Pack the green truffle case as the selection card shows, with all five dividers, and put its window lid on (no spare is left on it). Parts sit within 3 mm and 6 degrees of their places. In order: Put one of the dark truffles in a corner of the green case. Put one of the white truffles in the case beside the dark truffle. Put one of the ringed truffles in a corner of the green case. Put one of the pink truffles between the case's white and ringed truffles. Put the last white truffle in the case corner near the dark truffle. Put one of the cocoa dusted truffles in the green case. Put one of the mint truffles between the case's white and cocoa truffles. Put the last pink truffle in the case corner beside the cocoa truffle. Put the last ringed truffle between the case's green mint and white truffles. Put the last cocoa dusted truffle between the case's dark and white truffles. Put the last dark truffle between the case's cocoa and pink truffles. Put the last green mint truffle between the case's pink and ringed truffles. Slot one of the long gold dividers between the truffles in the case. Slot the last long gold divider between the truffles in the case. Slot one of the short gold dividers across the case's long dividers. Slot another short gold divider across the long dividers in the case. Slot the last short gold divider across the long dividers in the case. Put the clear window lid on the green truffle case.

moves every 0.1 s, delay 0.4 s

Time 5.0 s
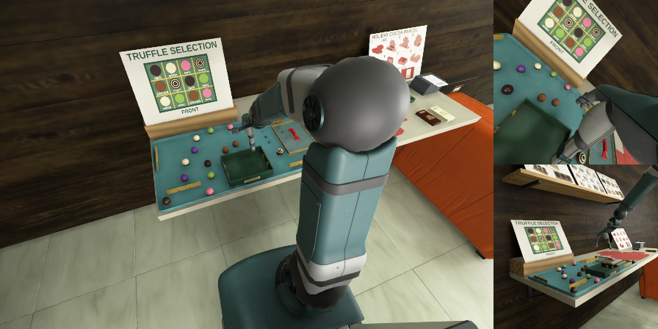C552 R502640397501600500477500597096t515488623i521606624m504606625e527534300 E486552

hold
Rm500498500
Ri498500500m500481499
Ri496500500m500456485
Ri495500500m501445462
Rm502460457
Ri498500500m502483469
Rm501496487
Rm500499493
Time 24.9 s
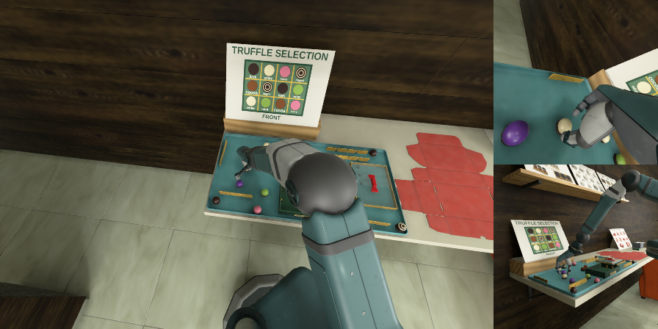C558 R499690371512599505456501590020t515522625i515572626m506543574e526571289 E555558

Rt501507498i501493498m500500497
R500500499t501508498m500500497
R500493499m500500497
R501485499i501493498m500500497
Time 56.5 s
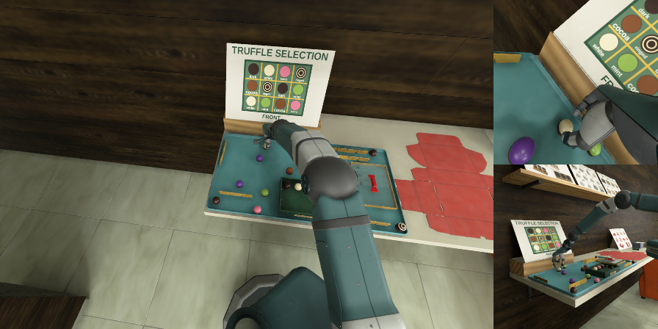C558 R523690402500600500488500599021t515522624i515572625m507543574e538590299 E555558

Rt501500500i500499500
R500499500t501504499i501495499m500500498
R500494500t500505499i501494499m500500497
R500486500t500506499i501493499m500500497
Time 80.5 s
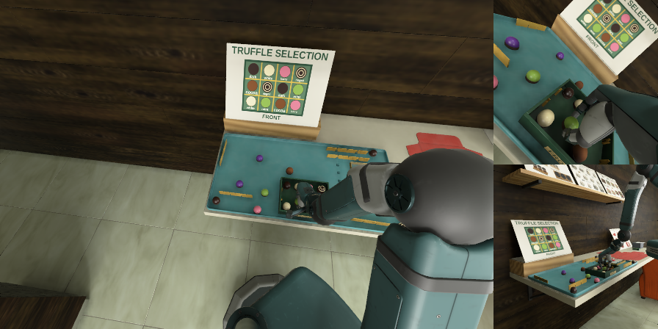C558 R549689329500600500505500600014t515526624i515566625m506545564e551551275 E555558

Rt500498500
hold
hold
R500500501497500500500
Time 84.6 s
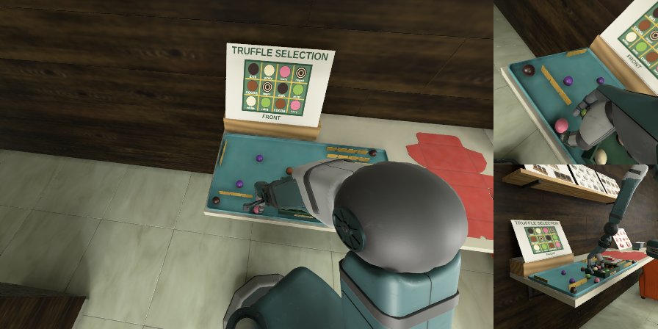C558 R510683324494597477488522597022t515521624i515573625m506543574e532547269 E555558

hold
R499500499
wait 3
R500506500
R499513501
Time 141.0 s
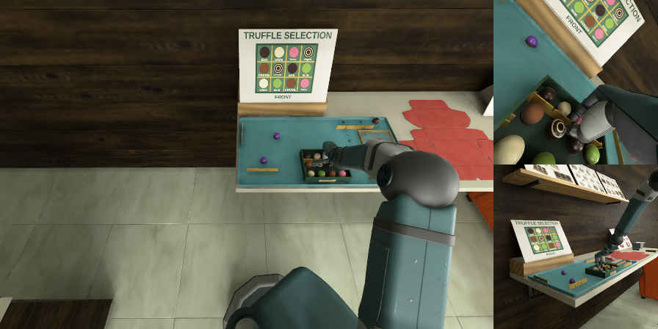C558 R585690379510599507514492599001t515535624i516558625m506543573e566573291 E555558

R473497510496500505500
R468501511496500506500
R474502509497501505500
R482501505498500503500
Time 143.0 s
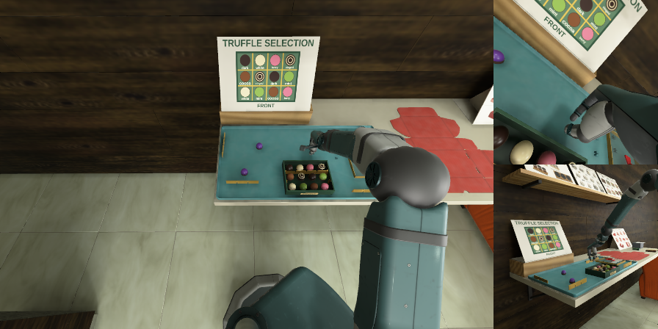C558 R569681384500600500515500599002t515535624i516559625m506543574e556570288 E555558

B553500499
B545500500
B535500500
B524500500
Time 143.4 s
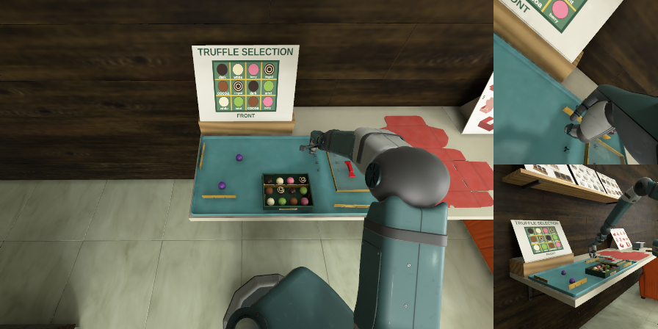C558 R569681384500600500515500599002t515535624i516559625m506543574e555570288 E555558

B513500500
hold
hold
hold
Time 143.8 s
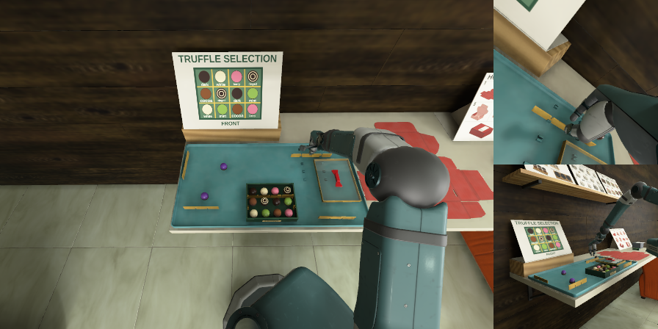C558 R568681384500600500515500599002t515535624i516559625m506543574e557570289 E555558

hold
hold
hold
R501503500
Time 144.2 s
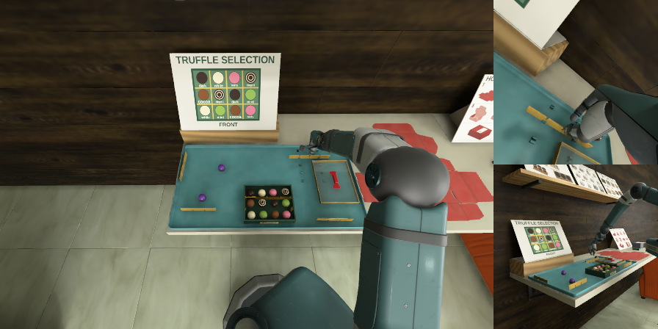C558 R569681384500600500515500599002t515535624i516559625m506543574e559570290 E555558

R503508502
R504515503500501500500
R504520503
R503518502
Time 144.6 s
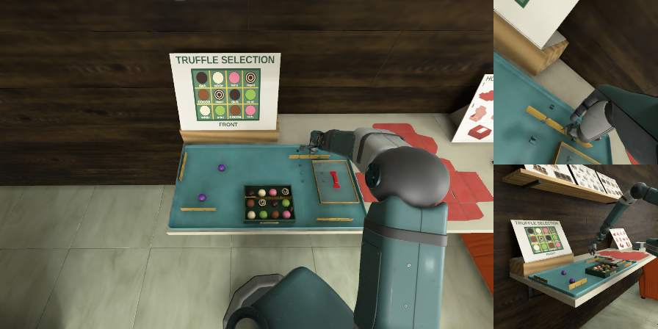C558 R569681384500600500515500599002t515535624i516559625m506543574e559570290 E555558

R501515501t500504500i500496500
R500511499
R500507500t500504500i501495500
Rt500504500i501495500
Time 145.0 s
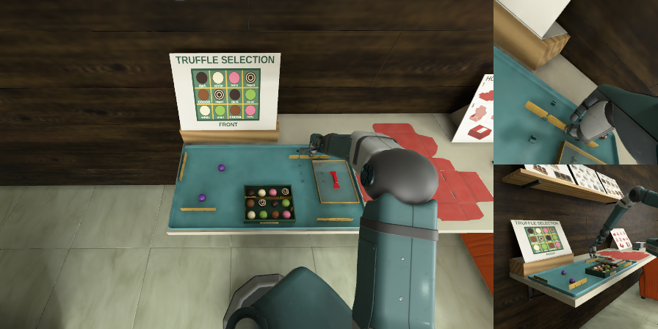C558 R570688385500600500515500599002t515535624i516559625m506543574e559574293 E555558

Rt500504500i501495500
Rt500500499i500498500
Rt501504498i501495498m500500499
Rt501508497i501491496m500500497
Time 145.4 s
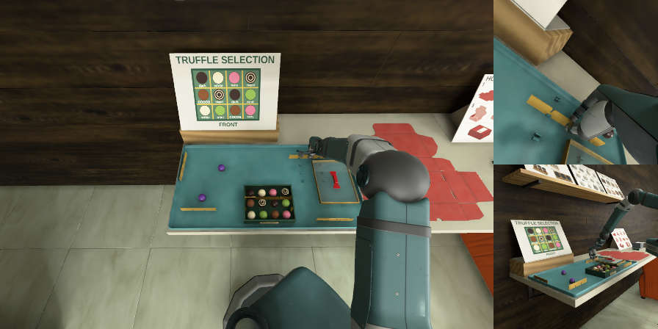C558 R570693386500600500515500599000t515539624i516555626m506543574e560578294 E555558

R500494499t501512496i501492496
R500485499t501513496i501494497m500500497
R500475499i501495497m500500497
R500470497t501511496i501495497m500500497
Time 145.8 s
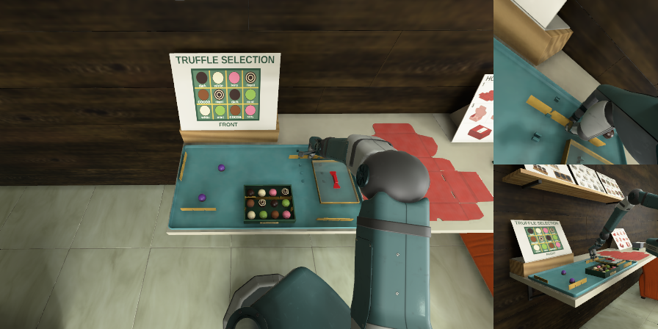C558 R570692386500600500515500599000t515538624i517551625m506543574e560578294 E555558

R497475487500501501500t502511496i501495497m500500497
R494484476502501501500
R491491462503502501500t502512496i501495497m500500497
R489496452504502502500
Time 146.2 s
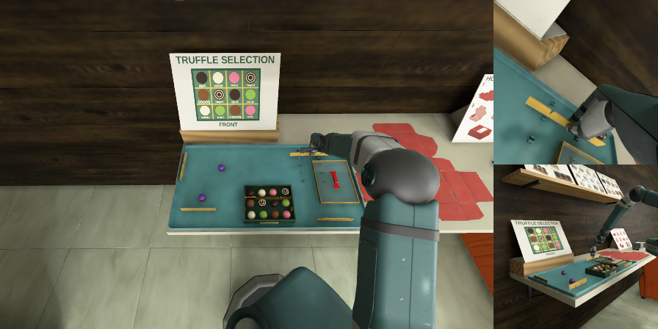C558 R570685385500600501515499599000t515538624i517550625m506543569e559574292 E555558

R488498449504502502500i501495497m500500497
R489498453503502502500
R492499466502501501500
R495500479501501501500i501495497m500501499
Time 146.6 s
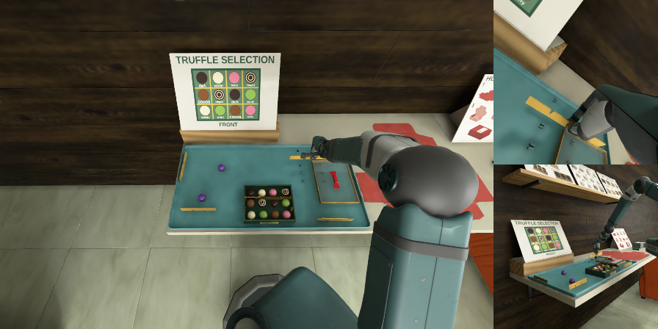C558 R567678373499600504518496598000t515538624i517550625m507543566e558562285 E555558

R497501491
R499500498500500500500
hold
hold
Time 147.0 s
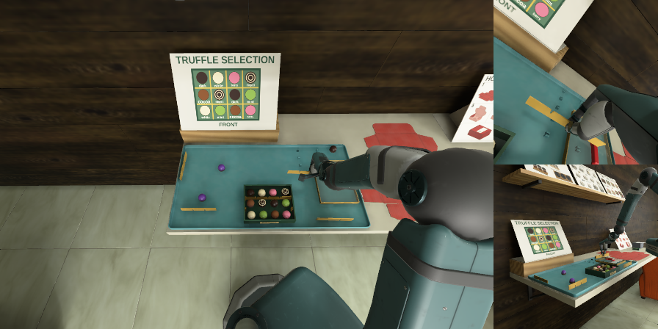C558 R563678355497599510520491598000t515538624i517550625m507543564e556553277 E555558

hold
B493500500
B480500500
B466500500
B455500501
B447500501
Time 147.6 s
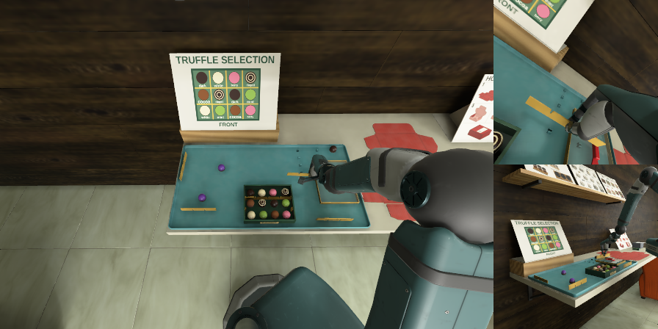C558 R563678354497599510520491597000t515538624i517550625m507544563e556552276 E555558

B441500501
B440500501
B442500501
B448500500
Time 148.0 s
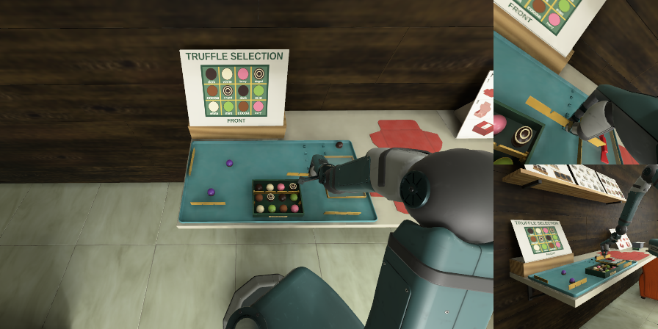C558 R562678354497599510520491597000t515538624i517550625m507544563e556552276 E555558

B457500500
B468500500
B482500500
hold
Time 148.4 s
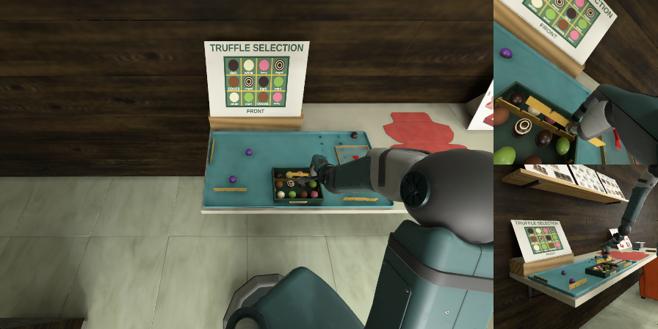C558 R563678354497599510520491597000t515538624i517550625m507544563e556552276 E555558

hold
hold
hold
R502502501498500500500
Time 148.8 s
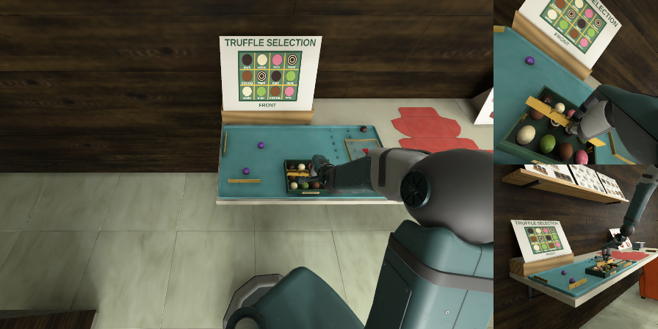C558 R563677354497599510520491597000t515538624i517550625m507544563e557552277 E555558

R506505503495501500500
R506507504495501500500
R503508503497500500500
R502509501
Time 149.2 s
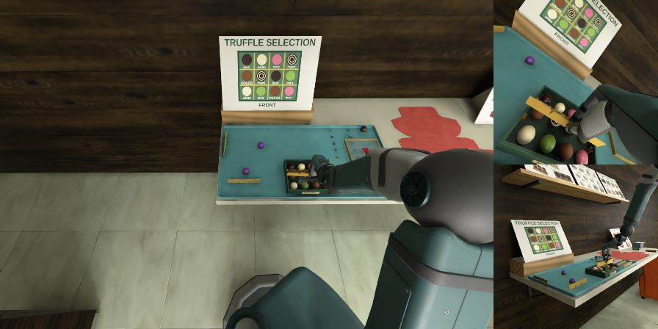C558 R563678354497599510520491597000t515538624i517550625m507544563e556552276 E555558

R501509500499500500500
R501505501t503512496i501496497
R501502500
R501502499501499499500
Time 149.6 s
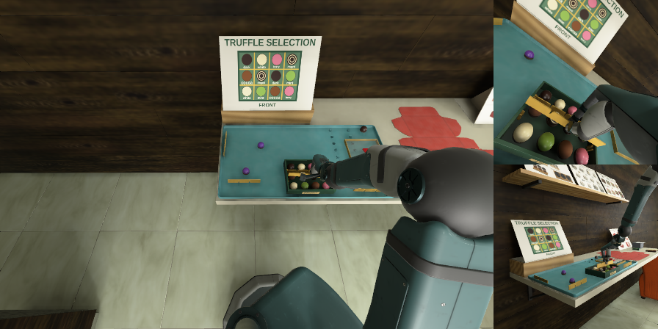C558 R564681355496600504521497598000t515538624i517550625m507544563e557554278 E555558

R500502498501497498500i501492497
R499502497501497497500
R499502497501497498500
hold
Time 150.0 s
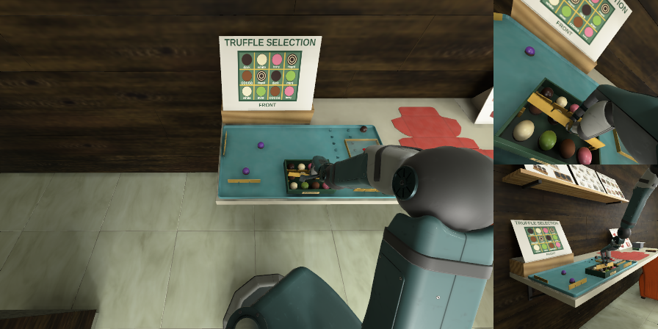C558 R565683355496600503521498598000t516541624i517553625m507544563e557556280 E555558

hold
Ri502490496
hold
R500499500
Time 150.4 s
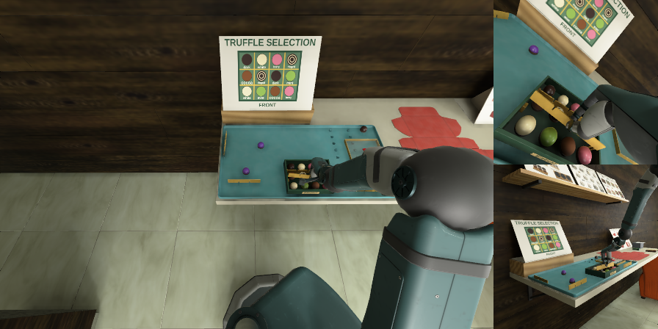C558 R565684354500600504517496598000t516541623i516553625m507544563e557556280 E555558

R500494500
R500489499
R500487499
R500487500t501508497
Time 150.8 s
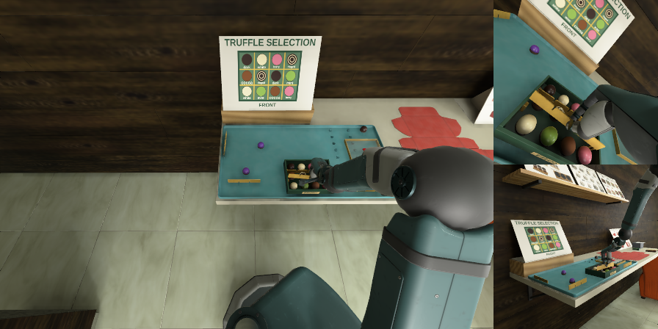C558 R565684354500600504517496599000t516541623i517553625m507544563e557556280 E555558

R500492500
hold
hold
hold
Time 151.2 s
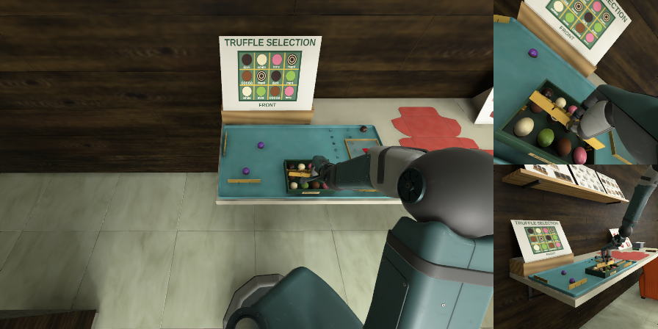C558 R565680354500600505517496599000t516541623i517553625m507544563e557554278 E555558

R500500500501498498500
R500501499504497497500
R500503498506496496500
R500505497507495495500
R500506497506496496500
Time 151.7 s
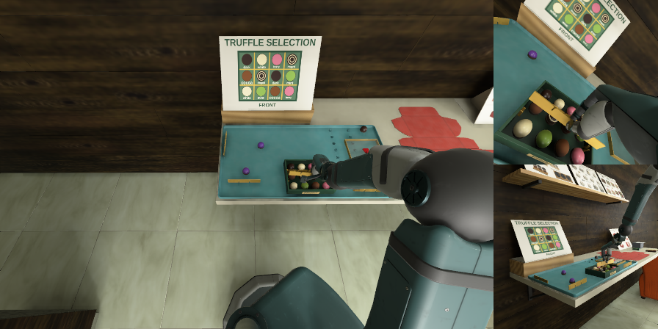C558 R565679354500600504517496599000t516541623i517553625m507544563e557552277 E555558

R500507498503498498500
R501509500
R501509500501500500500
R499505500
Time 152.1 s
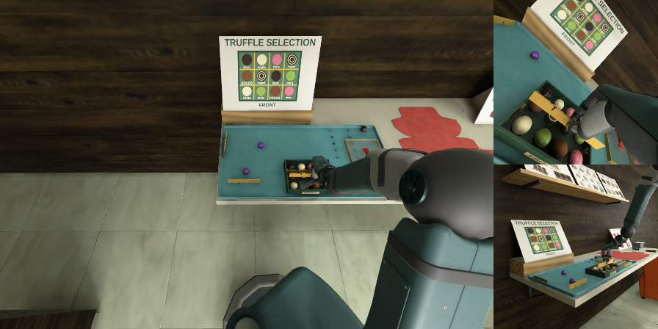C558 R565680354506599512510487599000t516541623i517553625m507544563e557553277 E555558

R498502500
R499501500499500501500
R500502500497501501500
R501503500496501502500
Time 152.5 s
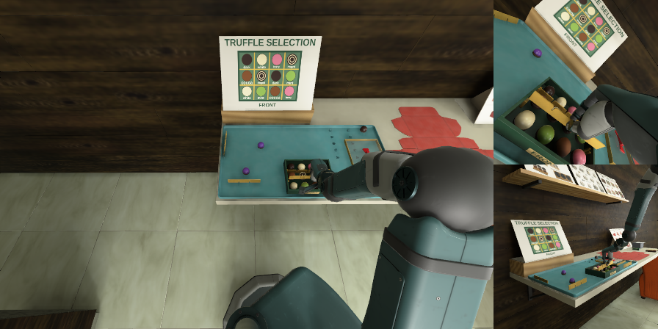C558 R565683353507599516508484598000t516541623i517553625m507544563e557556280 E555558

R501502500497501502500
R500501500
hold
R500500500500500500500
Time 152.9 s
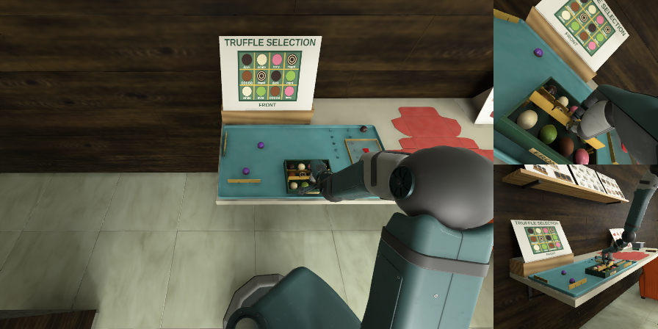C558 R565684353506599514509486599000t516541623i517553625m507544563e557556280 E555558

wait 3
R500501500
R500503500500499499500
R500505500
R500507500500500500500
R501509500
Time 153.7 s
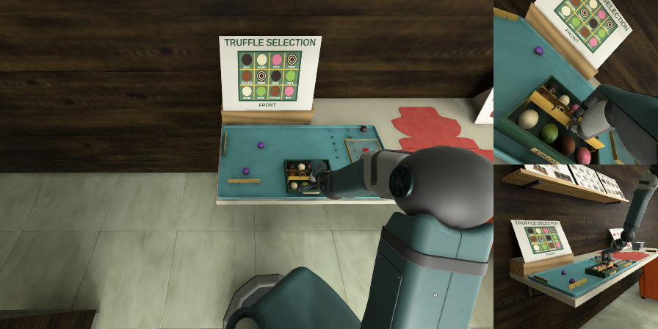C558 R565685353505599511510489599000t516541623i517553625m507544563e557557281 E555558

R501510500
R500509500
R500507499
R500504500t501506498i501493497
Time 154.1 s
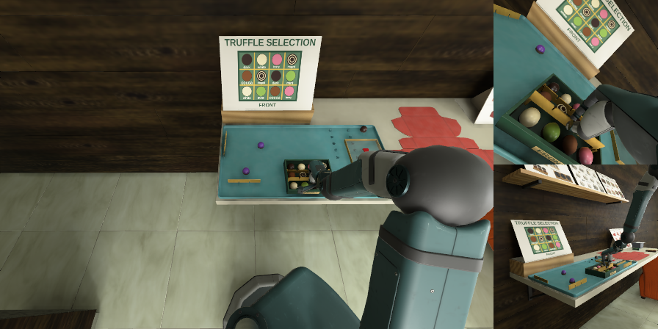C558 R565687353506599511509489599000t516541623i517553625m507544563e557558282 E555558

Rt500502499i500497499
Rt500499500i500501500
Rt500497500i500503500
hold
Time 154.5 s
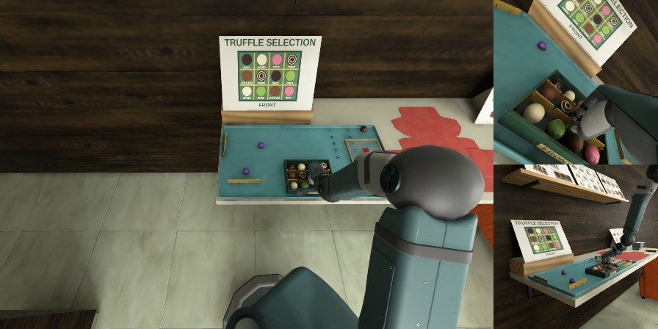C558 R565691353506599511510489599000t516541623i517553625m507544563e558561284 E555558

hold
Ri499502500m500500502
Rt500498500i499502500m500500504
Rt500498501i499502501
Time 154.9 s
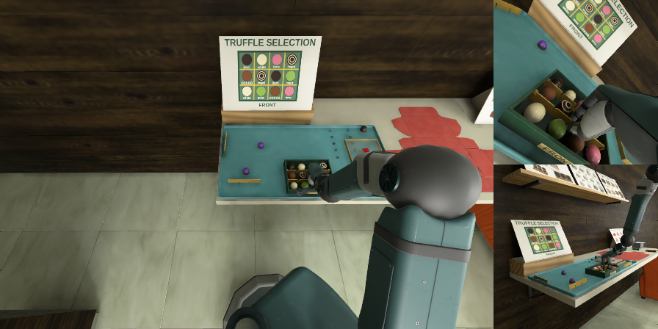C558 R565691354506599511510489599000t515539623i517555625m507544563e558561285 E555558

Rt500498501m500499507
Ri500501500
R500499499t500499500m500501504
R500494499m500500502
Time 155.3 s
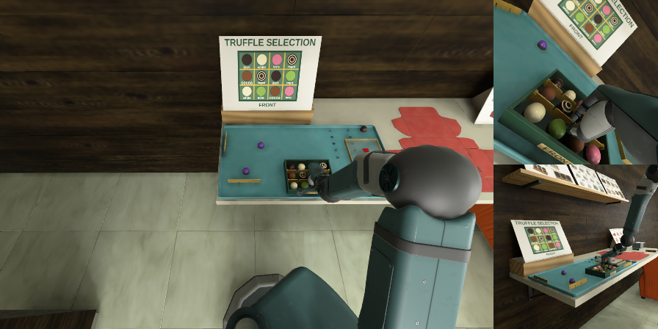C558 R565691354506599511510489599000t515537623i516557625m507544566e558561285 E555558

R500487500m500500502
R500479500
R498476500
R492480500500500502500
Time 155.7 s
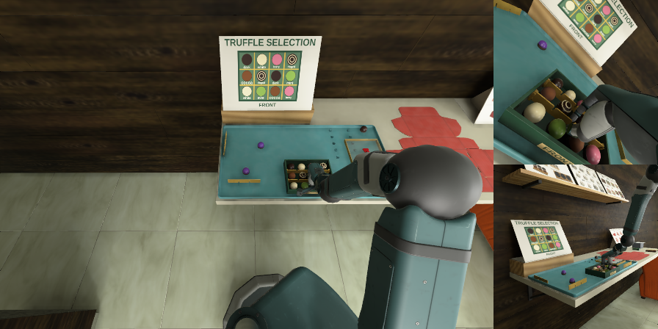C558 R565691353506599511510489599001t515535624i516558625m507544572e558561284 E555558

R483488500500500504500
R470495500500500506500
R459499500500500508500
R453500500500500509500
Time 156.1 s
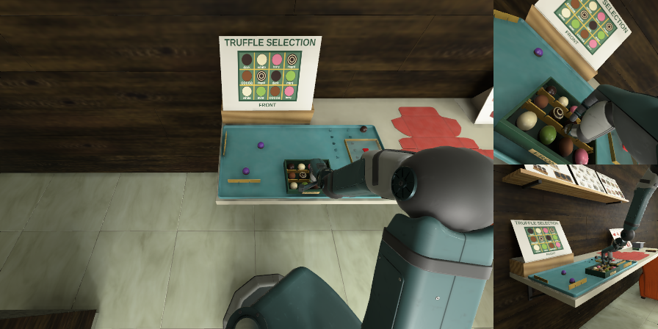C558 R564682354505599511510488599002t515535624i516559625m507544574e557556280 E555558

R450501500500501510500
R449501500500501510500
R448501501500500510500
R447501500499500510500
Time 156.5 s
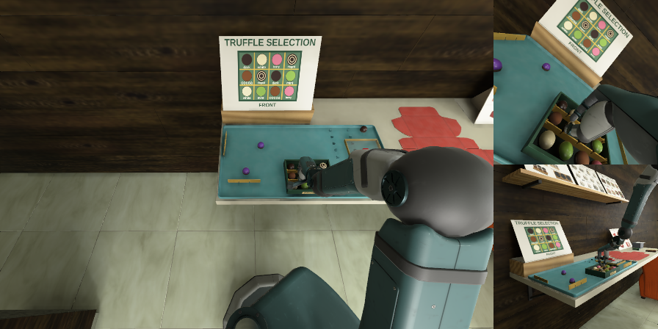C558 R550680354496599511511489599002t515535624i516559625m507544574e552553278 E555558

R447501500498501510500
R448501500498501510500
R448501500498501510500
R453501500498501509500
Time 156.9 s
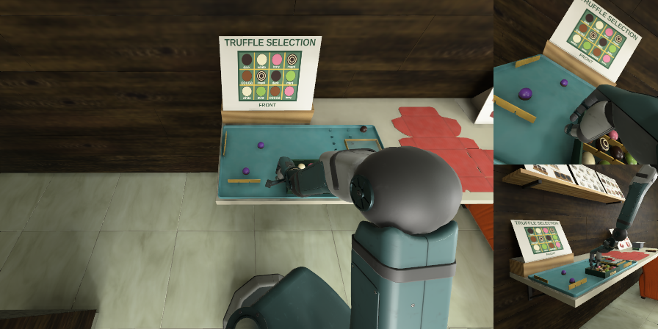C558 R527681354481598511513491599002t515535624i516559625m507544574e543554279 E555558

R460500500498501507500
R471500499499500505500
R482500499499500503500
R491500500500500502500
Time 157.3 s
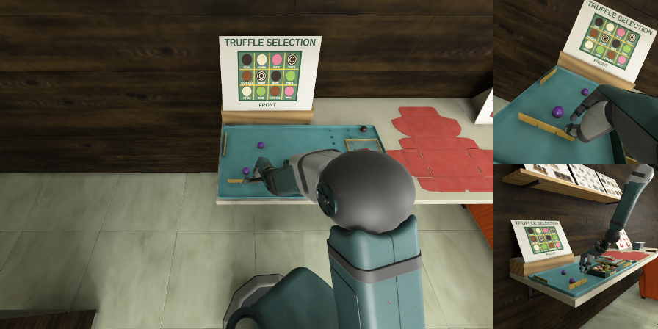C558 R505681355467594508516497599002t515535624i516559625m507544574e533556279 E555558

hold
hold
hold
R500503500
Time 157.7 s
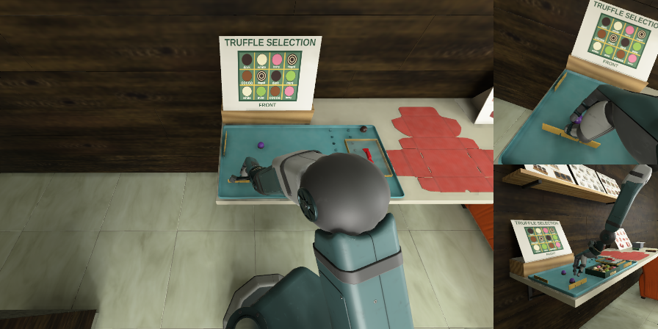C558 R494681355461592506516500599002t515535624i516559625m507544574e528558280 E555558

R501508500
R501514501
R502519501500501500500
R501519501
R500515500500500500500t500504500i500496500
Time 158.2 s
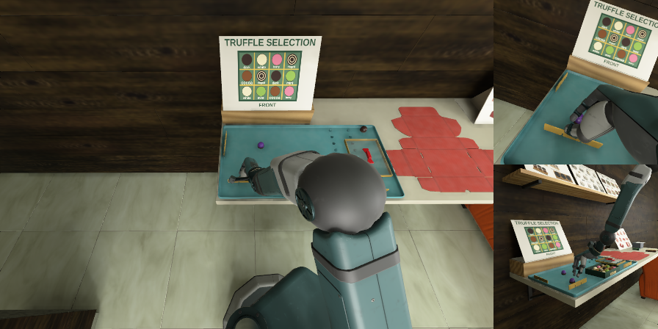C558 R494682355461592507516500599002t515535624i516559625m507544574e527559280 E555558

R500510499
R501506500t500504500i501495500
R501504500t500504500i501495500
Rt500504500i501495500
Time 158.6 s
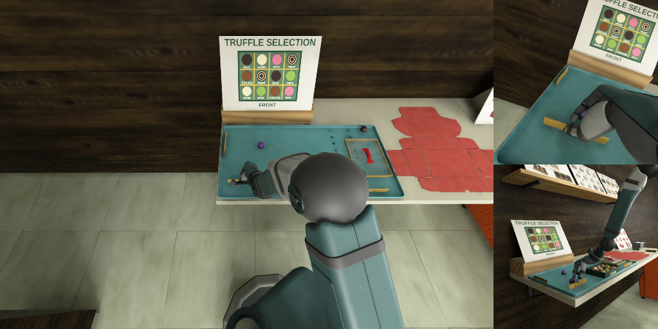C558 R494690355461592507517500599001t515535624i516559625m507544574e526564284 E555558

Rt500500499i500498500
Rt500504498i500494497
R500499500t501508497i501491496m500500497
R500495500t501511496i502490495
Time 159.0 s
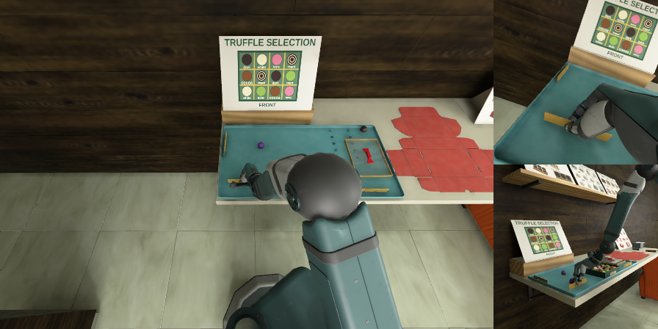C558 R494692355461592507517500599000t515539624i517554626m507544574e525567285 E555558

R500489500m500500497
R500482500m500500497
R501477500m500500497
R502475502501501501500t501509497m500500497
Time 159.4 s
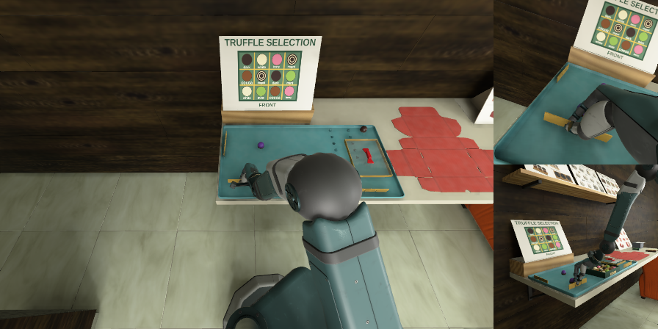C558 R494692355461592507517500599000t515539624i517552625m507544572e525566285 E555558

R503477506502501501500
R507485513503502502500m500500497
R509492518505504502500
R508496516505503502500
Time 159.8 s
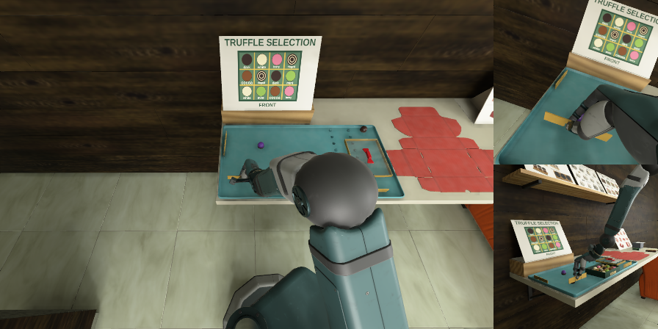C558 R494684355461592507517499599000t515541623i517552625m507544568e527561282 E555558

R506498510504502502500m500501498
R503499504
R502500501
hold
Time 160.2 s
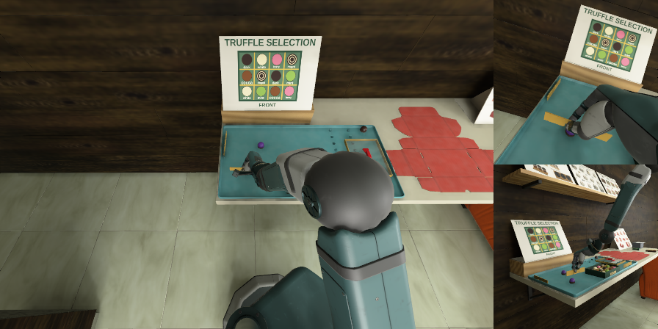C558 R497678361458590514521495598000t515540623i517552625m507544565e529559280 E555558

R501500500500500500500
R500500500
B500500496
B500500488
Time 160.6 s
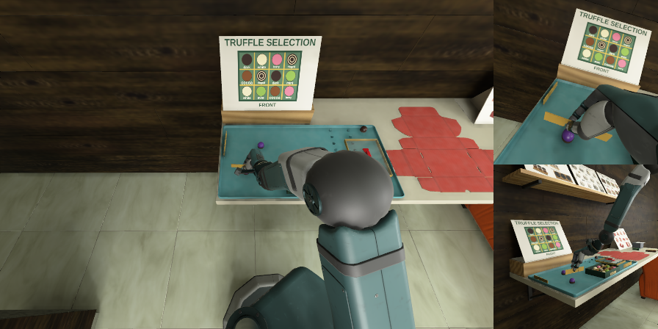C558 R498678363458589517522492597000t515540623i517552625m507545564e530559281 E555558

B500500478
R501500500 B500500470
R501500500 B500500462
B500500455
R501499500 B500500447
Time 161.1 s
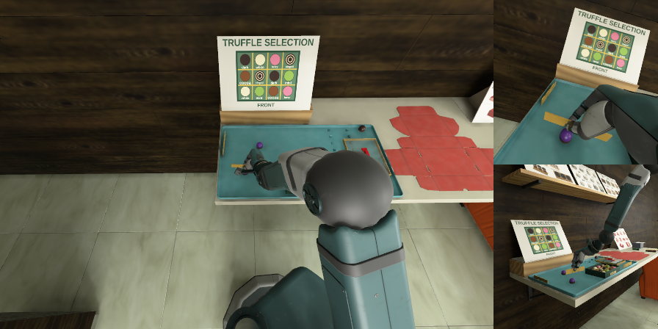C558 R498678363458589517522492597000t515540623i517552625m507545564e530560281 E555558

B500500441
B500500435
R501500499 B500500430
B500500426
